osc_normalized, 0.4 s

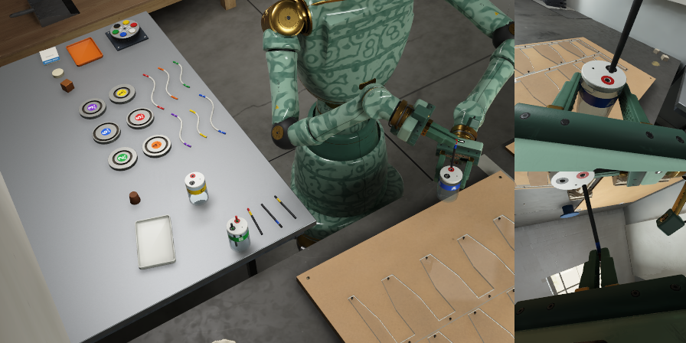R 619 -57 258, 80 55 -25, -56 83 1, 5. L 639 -56 128, 64 -74 -20, -75 -66 1, 55. Camera 1481 -888 1468, -62 23 -75, 43 90 -8

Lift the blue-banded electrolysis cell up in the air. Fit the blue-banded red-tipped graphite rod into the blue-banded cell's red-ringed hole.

[0.009, 0.020, -0.042, -0.031, 0.031, 0.000, 1.00, 0.000, -0.001, 0.000, 0.000, 0.000, 0.000, 0.18]
